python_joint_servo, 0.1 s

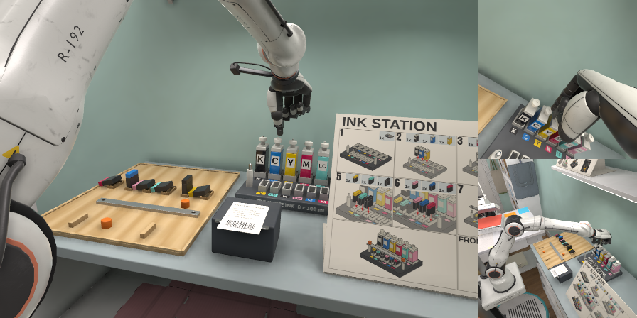R joints 16 29 81 19 27 -40, 828 -156 174, 22 -3 -98, 97 -4 22, 0, tips 30 62 114, 24 68 177, 8 62 105, -14 57 94, -32 55 85. Torso joints 472. Base. Camera -72 -251 347, 93 23 -28, 24 -97 2
arm.servo_j([0.279, 0.498, 1.419, 0.327, 0.466, -0.701])
arm.gripper.move(0.000)
arm.move_thumb(0.030, 0.062, 0.114)
arm.move_index(0.024, 0.068, 0.177)
arm.move_middle(0.008, 0.062, 0.105)
arm.move_ring(-0.014, 0.057, 0.094)
arm.move_little(-0.032, 0.055, 0.085)
torso.move(0.472)
base.move(0.000, 0.000, 0.000)

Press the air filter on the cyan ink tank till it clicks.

arm.servo_j([0.273, 0.503, 1.435, 0.346, 0.444, -0.706])
arm.move_ring(-0.015, 0.058, 0.094)
arm.move_little(-0.031, 0.055, 0.084)
